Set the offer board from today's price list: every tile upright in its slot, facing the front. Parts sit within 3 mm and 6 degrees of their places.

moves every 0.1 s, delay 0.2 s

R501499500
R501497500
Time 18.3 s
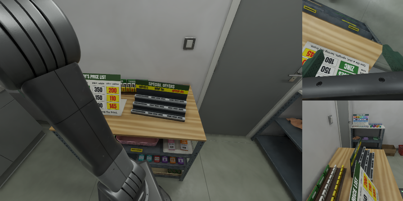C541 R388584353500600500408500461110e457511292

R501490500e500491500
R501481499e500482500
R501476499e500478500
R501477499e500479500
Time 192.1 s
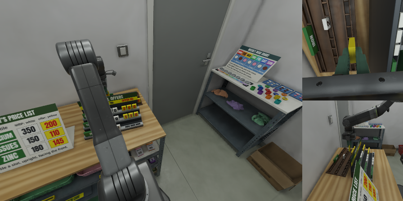C541 R419634427500600500528500404011e441538347

R533470462500501500500
R538488456
R540505455
R540516455
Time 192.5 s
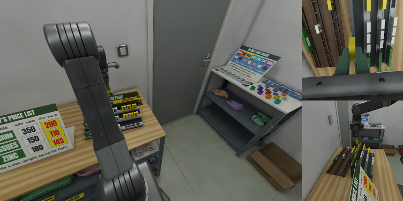C541 R431618412500600501527501404011e450524331

R537527458
R533535461
R528543467
R524549472
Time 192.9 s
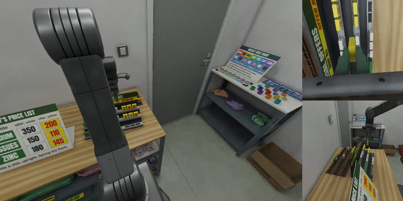C541 R447627393500600500527501404011e459516318

R518553479
R512553486
R507547492
R503538496
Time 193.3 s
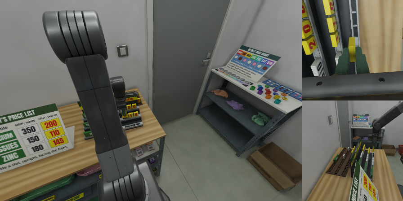C541 R456649382500600500527500404011e460518322

R501525498
R500515499
R500506499
R500501499
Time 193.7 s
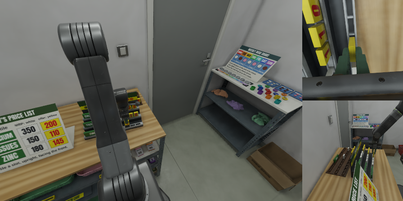C541 R458664381500600500527500404011e456525334

hold
hold
R499501499
R499503499
R499504499
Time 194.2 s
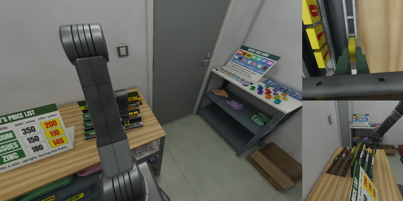C541 R457666381500600500527500404011e455526336

R500504499
R500506499
R500508499
R500508499
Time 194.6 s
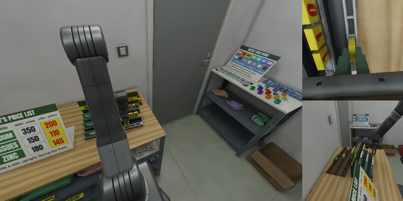C541 R457668381500600500527500404011e455527337

R500507499
hold
hold
R500503499500500501515
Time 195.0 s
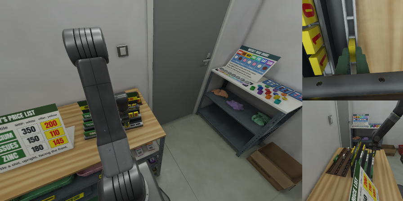C541 R457670381500600500527500404011e454528340

hold
hold
hold
hold
hold
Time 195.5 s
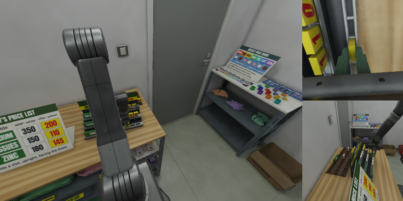C541 R457671381500600500527500404023e454529340

R500498499
R500492499
R500482499
R500466502
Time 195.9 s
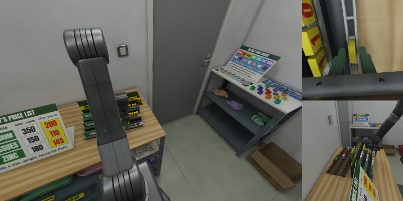C541 R457671381500600500527500404026e454529341

R500453507
R499447515
R498446524
R498450535
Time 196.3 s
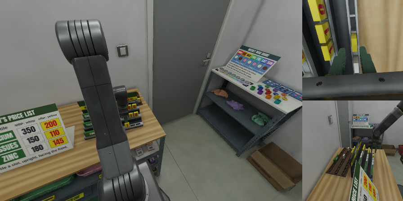C541 R457657382499600501527501404026e458522330

R497457543
R496465549
R496472554
R496481558
